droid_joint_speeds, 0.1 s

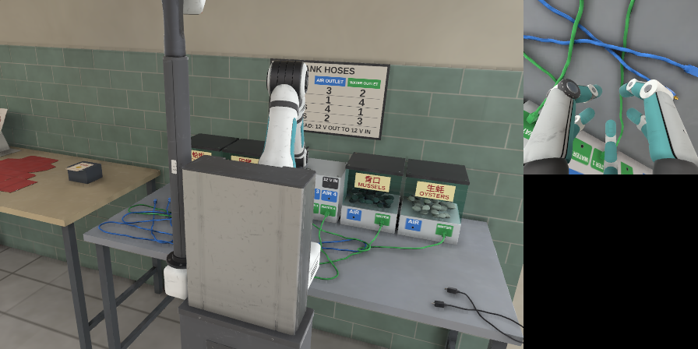R joints -9 21 121 -2 32 -68, 524 72 75, 10 0 -100, 20 98 2, 52, tips 0 -34 147, 33 -11 146, 20 28 147, -20 28 147, -32 -11 146. Torso joints 619. Base. Camera -824 -307 751, 88 34 -34, 37 -93 2

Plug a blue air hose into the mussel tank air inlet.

[-0.32, -0.06, 0.23, 0.05, 0.07, -1.31, 0.67, 0.000, 0.000, 0.000, 0.000, 0.000, 0.000, 0.000, 0.000, 0.000, 0.000, 0.000, 0.000, 0.000, 0.000, 0.000, 0.000, 0.000, 0.000, 0.00]
